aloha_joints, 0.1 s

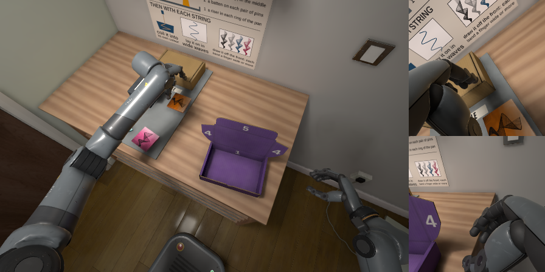R joints 23 61 -26 104 87 -37 29, 625 -196 1006, -1 71 -70, 99 10 9, 30, tips 17 24 123, 26 70 124, 6 70 124, -15 70 121. L joints 38 44 -13 72 38 -70 17, 713 428 1000, -1 0 -100, -99 -14 1, 96, tips 17 17 119, 29 -107 123, 6 -111 122, -18 -111 119. Torso joints 712. Base. Camera 321 5 1636, 36 27 -89, 55 -84 -3
[0.668, 0.767, -0.226, 1.263, 0.659, -1.220, 0.289, 1.00, 0.017, 0.017, 0.119, 0.029, -0.107, 0.123, 0.006, -0.111, 0.122, -0.018, -0.111, 0.119, 0.395, 1.069, -0.452, 1.816, 1.522, -0.653, 0.507, 0.31, 0.017, 0.024, 0.123, 0.026, 0.070, 0.124, 0.006, 0.070, 0.124, -0.015, 0.070, 0.121, 0.712, 0.000, 0.000, 0.000]

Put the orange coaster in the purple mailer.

[0.673, 0.764, -0.230, 1.254, 0.658, -1.217, 0.287, 1.00, 0.017, 0.017, 0.119, 0.029, -0.110, 0.121, 0.006, -0.111, 0.122, -0.018, -0.111, 0.119, 0.400, 1.065, -0.454, 1.808, 1.524, -0.655, 0.502, 0.31, 0.017, 0.023, 0.123, 0.026, 0.070, 0.124, 0.006, 0.071, 0.124, -0.015, 0.070, 0.121, 0.712, 0.000, 0.000, 0.000]
